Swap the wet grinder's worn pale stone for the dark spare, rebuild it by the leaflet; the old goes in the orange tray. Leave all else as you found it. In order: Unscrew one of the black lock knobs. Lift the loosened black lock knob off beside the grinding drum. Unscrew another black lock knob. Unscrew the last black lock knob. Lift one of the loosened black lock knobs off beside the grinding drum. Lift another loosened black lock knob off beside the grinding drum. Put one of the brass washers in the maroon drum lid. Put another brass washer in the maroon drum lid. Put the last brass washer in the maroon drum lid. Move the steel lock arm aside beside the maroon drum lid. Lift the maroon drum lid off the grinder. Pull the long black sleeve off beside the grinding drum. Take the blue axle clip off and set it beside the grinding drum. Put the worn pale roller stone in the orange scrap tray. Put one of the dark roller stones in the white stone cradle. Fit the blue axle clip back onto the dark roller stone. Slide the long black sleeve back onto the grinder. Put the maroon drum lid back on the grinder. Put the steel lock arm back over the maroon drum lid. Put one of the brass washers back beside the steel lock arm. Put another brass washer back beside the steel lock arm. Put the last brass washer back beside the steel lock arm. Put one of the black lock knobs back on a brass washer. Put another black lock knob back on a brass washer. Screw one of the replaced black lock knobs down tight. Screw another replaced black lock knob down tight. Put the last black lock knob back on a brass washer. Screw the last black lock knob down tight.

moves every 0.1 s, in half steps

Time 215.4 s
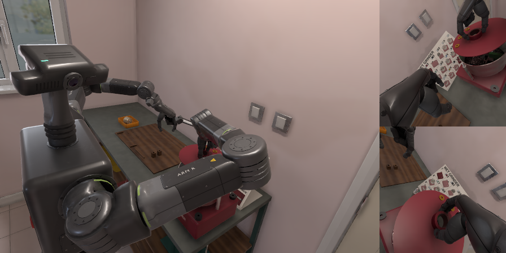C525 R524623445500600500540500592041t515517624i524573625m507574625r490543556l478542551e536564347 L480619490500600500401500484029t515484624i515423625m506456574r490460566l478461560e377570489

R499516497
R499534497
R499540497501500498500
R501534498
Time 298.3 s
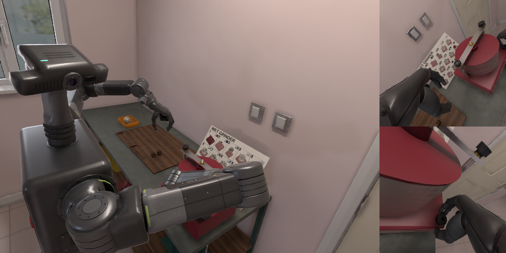C525 R522673405500600500598500521039t515519624i523574626m506574625r490540566l478539559e540581349 L473616485500600500401500484044t515483624i524424626m506424625r490460566l479461559e372578490

Rt500504500i500494500m500495500
Rt500504500i500494500m500495500
Rt500504500i500494500m500495500
Rt500504500i500494500m500495500
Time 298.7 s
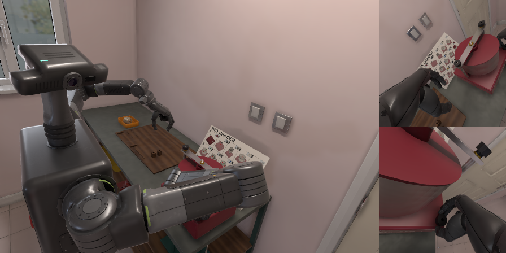C525 R522672405500600500598500521028t515524624i523567626m506568625r490540566l478539559e540581349 L473616485500600500401500484044t515483624i524424626m506424625r490460566l479461559e372578490

Rt500501500i500494500m500495500
Rt500503499i500497499m500499499
Rt501513497i499494498m500496498r500500498l501501499
Rt502523494i499492497m500493497r500500497l501501497
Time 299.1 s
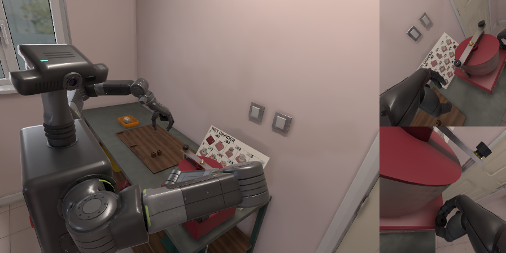C525 R522672405500600500598500521026t515523624i524564626m506566625r490540566l478539559e540581349 L473616485500600500401500484044t515483624i524424626m506424625r490460566l479461559e372578490

Rt503524493i499490497m499491497
Rt503523493i498488496m499489496r500500497
Rr500500497l500500498
Ri498487496l500500498
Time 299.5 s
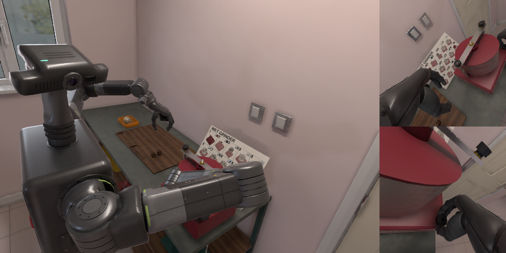C525 R522673405500600500598500521023t515527624i524564626m506565625r490540562l479540556e540581349 L473616485500600500401500484044t515483624i524424626m506424625r490460566l479461559e372578490

Rr500500497l500500498
Rl500501498
R499496497r500501497l500501498
R499480497
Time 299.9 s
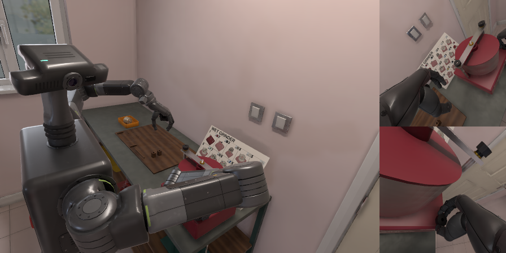C525 R522673405500600500598500521023t515527624i524564626m506565625r490540559l478540554e540581349 L473616485500600500401500484044t515483624i524424626m506424625r490460566l479461559e372578490

R501460498r500501498l500501498
R502436496
R500414496e496442472
R500400496r500501499e491430470
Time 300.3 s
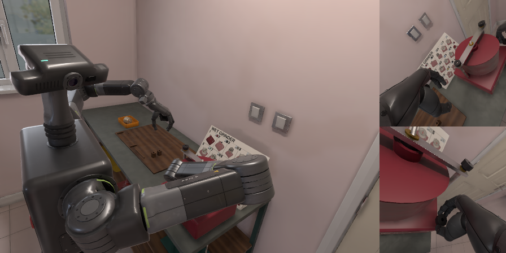C525 R522659405500600500598500521023t515527624i524564626m506565625r490541557l478542551e539573345 L473616485500600500401500484044t515483624i524424626m506424625r490460566l479461559e372578490

R499394497e488432467
R499392497e485436463
R499394497r499501499e481440466
R500400500
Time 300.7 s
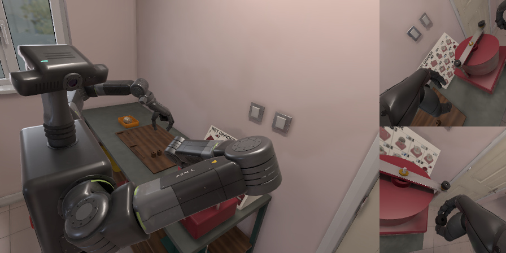C525 R522636405500600500598500521023t515527624i524564626m506565625r490542556l478542551e536558337 L473616485500600500401500484044t515483624i524424626m506424625r490460566l479461559e372578490

R500412504500496500500
R501444513500468500500
R502470522500438500500
R503486529500422500500e515520448
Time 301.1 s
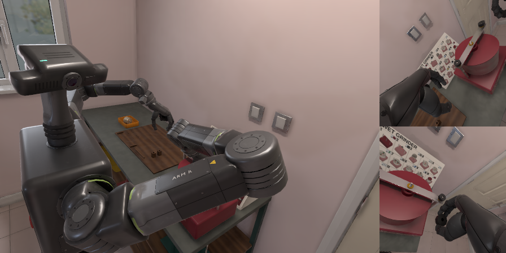C525 R522623408500600500590500544023t515527624i524564626m506565625r490542556l478542551e535555329 L473616485500600500401500484044t515483624i524424626m506424625r490460566l479461559e372578490

R503496534500416500500e515526452
R503500536502414501500e516536461
R502500538502412501500e514536471
R503498536502416501500
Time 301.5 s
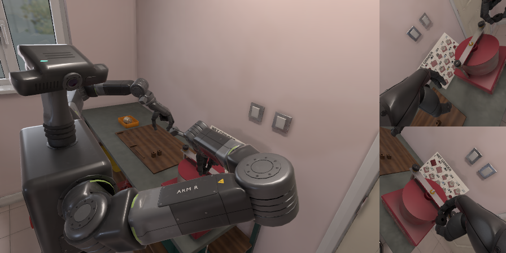C525 R522622415500600499553500585023t515527624i524564626m506565625r490542556l478542551e538561321 L473616485500600500401500484044t515483624i524424626m506424625r490460566l479461559e372578490

R501498535502420501500
R502500533501422503500
R501500535502420501500e519564532
R503500536502420501500e517570548
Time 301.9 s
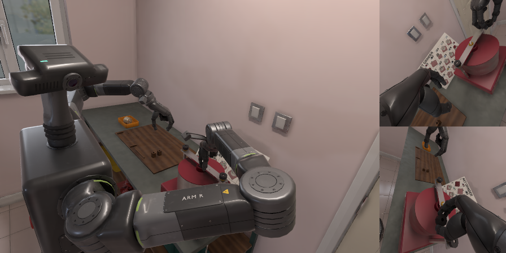C525 R523622423500600499494501600023t515527624i524564626m506565625r490542556l478542551e542571324 L473616485500600500401500484044t515483624i524424626m506424625r490460566l479461559e372578490

R503500536500416500500
R501500535500414500500
R500498537502414501500
R500498537503414499500e478526608
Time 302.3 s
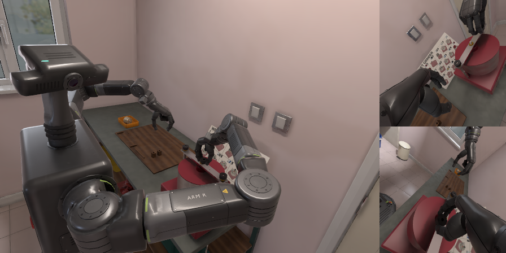C525 R524622433500600499430500572023t515527624i524564626m506565625r490542556l478542551e542583341 L474616485500600500401500484044t515483624i524424626m506424625r490460566l479461559e372578490

R500498537501412498500e461514620
R501498535501418498500e449502620
R500502530500426500500e437490617
R502500527501432498500e425484614
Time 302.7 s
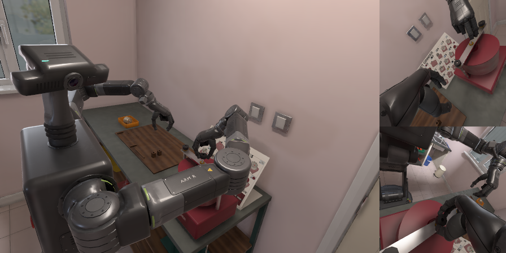C525 R523623441499600500402499518023t515527624i524564626m506565625r490542556l478542551e531583367 L473616485500600500401500484044t515483624i524424626m506424625r490460566l479461559e372578490

R503510519501448498500
R502518512499464497500
R501514503499482497500
hold
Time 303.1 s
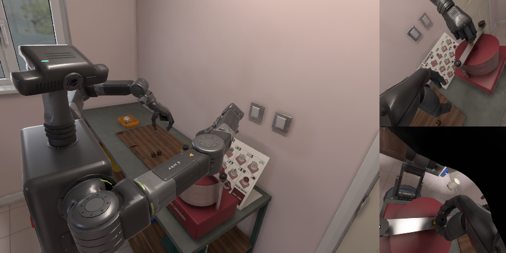C525 R523626445499600500401499489023t515527624i524564626m506565625r490542556l478542551e519584382 L473616485500600500401500484044t515483624i524424626m506424625r490460566l479461559e372578490

hold
Ri497486495m501490496r500501500
hold
R499498497
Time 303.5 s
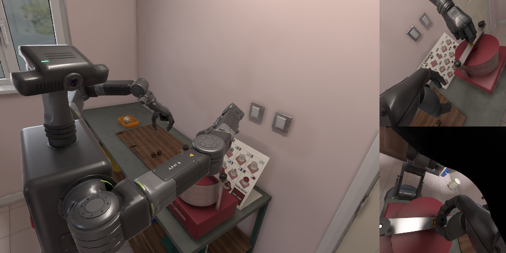C525 R524626445500600500401500489023t515526624i524564625m507565625r490543556l478542551e519584382 L474616485500600500401500484044t515483624i524424626m506424625r490460566l479461559e372578490

R500502496501500498500
R501506492
R502506490
R503502493
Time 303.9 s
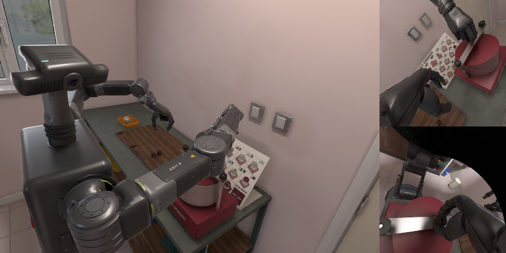C525 R524627444501600500401501489023t515526624i524564625m507565625r490543556l478542551e521584380 L473616485500600500401500484044t515483624i524424626m506424625r490460566l479461559e372578490

R501500498
hold
R496500498
R496500494
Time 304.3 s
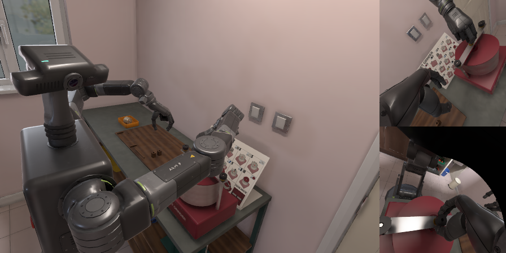C525 R524627445501600500401501489023t515526624i524564625m507565625r490543556l478542551e520585381 L473616485500600500401500484044t515483624i524424626m506424625r490460566l479461559e372578490

hold
R499498491
R500498494
R502500494
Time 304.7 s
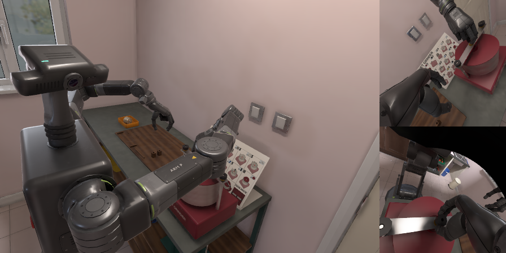C525 R524627444501600500401501489023t515526624i524564625m507565625r490543556l478542551e521585380 L473616485500600500401500484044t515483624i524424626m506424625r490460566l479461559e372578490

R502500496
R503500499
R500502500
R497502501
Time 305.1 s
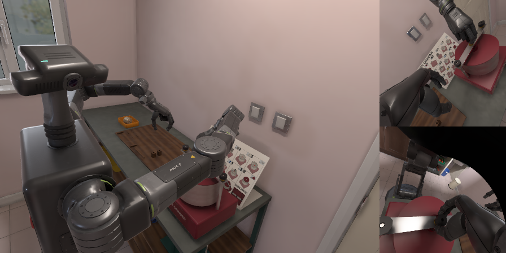C525 R524628444501600500401501489023t515526624i524564625m507565625r490543556l478542551e520585381 L473616485500600500401500484044t515483624i524424626m506424625r490460566l479461559e372578490

R496502498
R495502496
Rt503523493i498488496m499491497
R499502493
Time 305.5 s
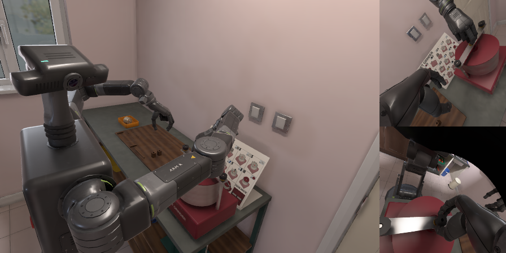C525 R524628444501600500401501489023t515526624i524563625m507565625r490543556l478542551e521585380 L473616485500600500401500484044t515483624i524424626m506424625r490460566l479461559e372578490

R500500494
R502500494
hold
hold
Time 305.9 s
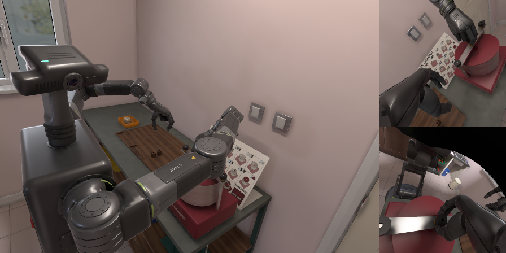C525 R524628444500600500401500489023t514526624i524564625m506565625r490543556l478542551e521585380 L473616485500600500401500484044t515483624i524424626m506424625r490460566l479461559e372578490

hold
R502506496
R502514496500506500500
R500510496500538500500
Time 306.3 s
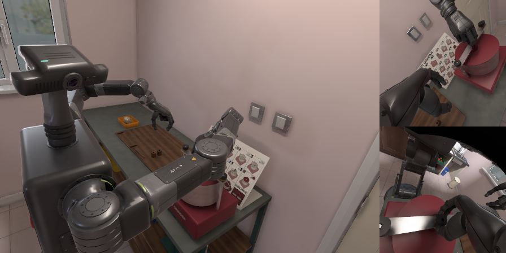C525 R524630445501600500400501494023t514526624i524564625m506565625r490543556l478542551e522586380 L473616485500600500401500484044t515483624i524424626m506424625r490460566l479461559e372578490

R500502496500574500500e569504410
R500502494502596501500
R498502495502606501500e563488389
R497500497502606501500
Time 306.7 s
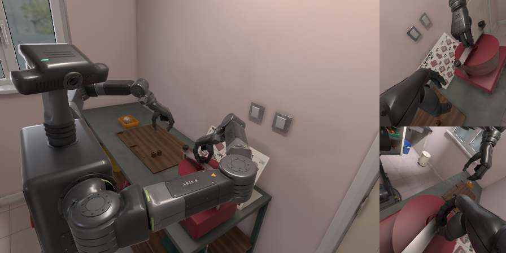C525 R524630445501600500421501561023t513527624i524564625m506566625r490543556l478542551e536586359 L474616484500600500401500484044t515483624i524424626m506424625r490460566l479461559e372578490

R497500497502598501500e527462423
R497500497502592501500e512438440
R497500497502584501500t506523493i498487496m500489496
R497500497502576501500
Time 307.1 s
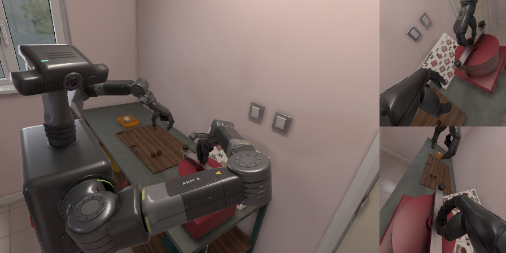C525 R524630445501600500475500597023t514527624i524564625m506566625r490543556l478542551e539574345 L473616485500600500401500484044t515483624i524424626m506424625r490460566l479461559e372578490

R496500498502570501500
R496500498500570500500e468422515
R496500498500570500500
R496502498500572500500e475466529
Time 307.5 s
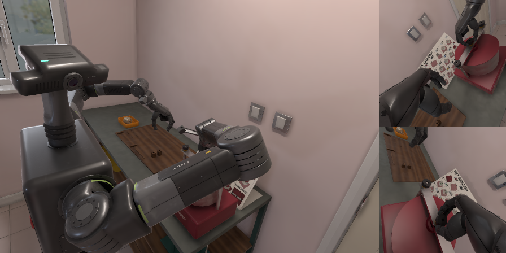C525 R524630445501600500528500596023t514526624i524563625m507565625r490543556l478542551e533559347 L473616485500600500401500484044t515483624i524424626m506424625r490460566l479461559e372578490

R496502498500582500500e490506535
R498500499500592500500
R497500501500604500500
R497500501501610498500
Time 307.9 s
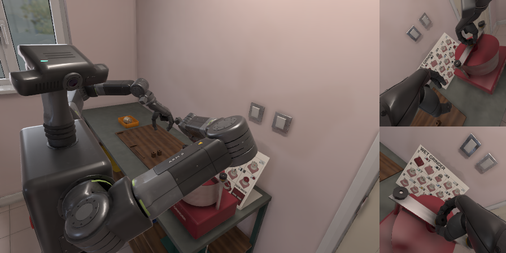C525 R524630445500600500584500555023t514526624i524563625m507565625r490543556l478542551e529557357 L474616484500600500401500484044t515483624i524424626m506424625r490460566l479461559e372578490

R499500502501612498500
R501500503501612498500
R501500503503610499500t507523493e460552581
R501498503502610501500e477592573
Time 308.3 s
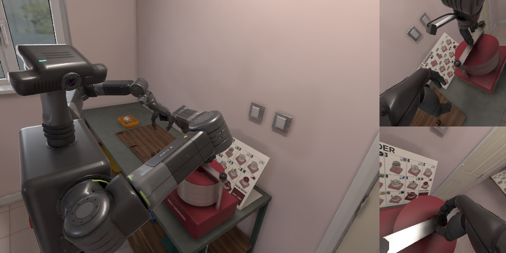C525 R524630445501600501597499474023t513526624i524563625m507566625r490543556l478542551e519562375 L473616484500600500401500484044t515483624i524424626m506424625r490460566l479461559e372578490

R502500501500610500500e469598570
R503502499500606500500t508521494i497489496m500490496e449560566
R501500498500576500500t504510498i499495499m500496499e451516547
R500500500500536500500t499500500i501500500m500501500
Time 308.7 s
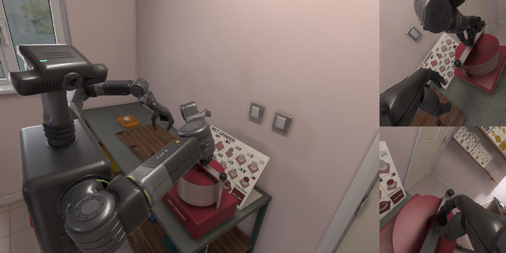C525 R524630445500600500562499421024t513526624i524564626m507567625r490543556l478542551e511575387 L473616485500600500401500484044t515483624i524424626m506424625r490460566l479461559e372578490

Rt499499500i501500500m500501500
Rt500498500i500501500m500501500
R501500498500468500500t501497500i499502500m500501500e519500484
R501500498500422500500t501496500i499504500m500503500e552500457
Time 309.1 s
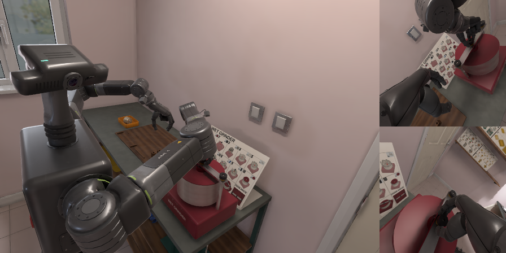C525 R525631445500600499568499427028t512524624i524565626m506569626r490543556l478542551e512575387 L473616485500600500401500484044t515483624i524424626m506424625r490460566l479461559e372578490

R500498496502396501500t501495500i500508500m500506500r500498503l501498502
R498496495502392501500t502497500m500505500r500499503l500499503e563486431
R498496495500392500500m500502500r500498507l501498506e560498427
R497496497500390500500r500500504
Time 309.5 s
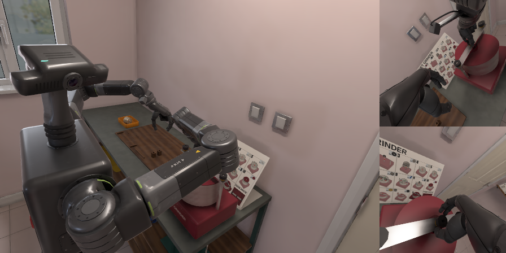C525 R525631445500600500600500508038t514520624i524573626m506574626r490541561l478540556e526574371 L473616485500600500401500484044t515483624i524424626m506424625r490460566l479461559e372578490

R497498497500392500500r500499503l500500503
R499498497500390500500r500500502l500500502e548504414
R500498496500392500500r500500502
R498498495501394503500r500500502
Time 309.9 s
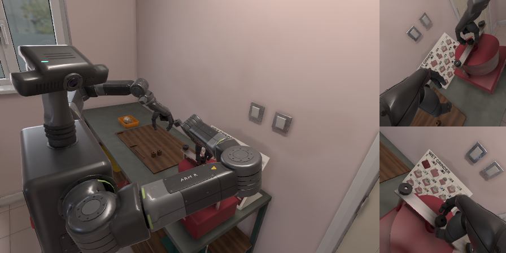C525 R524631445501600499561500579039t515520624i524573626m506573626r490541564l478539558e537575353 L473616485500600500401500484044t515483624i524424626m506424625r490460566l479461559e372578490

R497498497501402503500r500500502l501500501e525526443
R501498498502412501500
R501498498499418502500r500499501
R501498498499420502500
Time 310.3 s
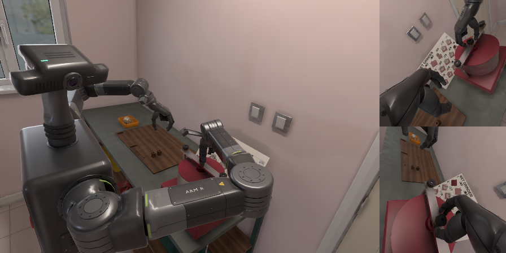C525 R524630445501600499498501600039t515520624i524573626m506573626r490541566l479539559e541581344 L473616485500600500401500484044t515483624i524424626m506424625r490460566l479461559e372578490

R501498498502420501500
R499498497500416500500e494568530
R499498497500408500500e482584560
R500500496499402502500t500502501i499496500m500497500
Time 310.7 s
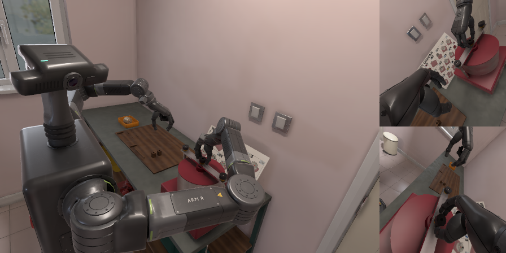C525 R524630445501600500437500578038t515520624i524573626m506573626r490540566l479539559e540595351 L473616485500600500401500484044t515483624i524424626m506424625r490460566l479461559e372578490

R500500496500394500500t500505501i499493500m500494500
R499498497501394498500t500505500
R497498497498402499500t500506500i500493500m500494500
R497496497499410497500t500506500i500498500m500494500
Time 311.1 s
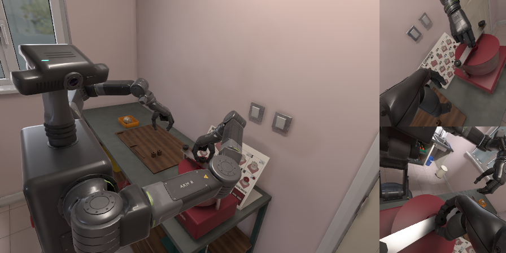C525 R524631445499600501401499512027t515524625i524567626m506566626r490540566l479539559e529595371 L473616485500600500401500484044t515483624i524424626m506424625r490460566l479461559e372578490

R500496496499430497500t500501500m500494500
R500496494499464497500t500505499i500495499m500498499
Rt500514496i499490497m500495497r500500498l500500499
Rt501524493i499488497m499492496r500500497l500500497
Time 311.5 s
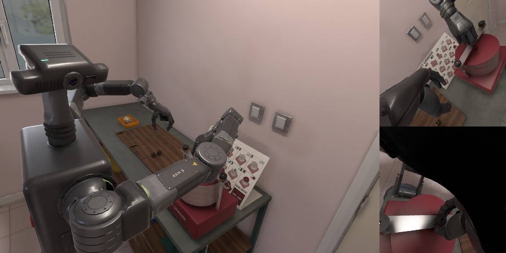C525 R524631445500600501401500488025t515525625i524565626m506565625r490540565l479539559e520591381 L473616485500600500401500484044t515483624i524424626m506424625r490460566l479461559e372578490

R502496496499518497500t500519495i499491497m500493497e516498483
R502496496499550497500i499490497m500492497r500500497
R502496496500576500500t502520494i498489497m500491497r500500497l501501498
R502496496502594501500t504522493i497488496m499490496l501501498e568526398
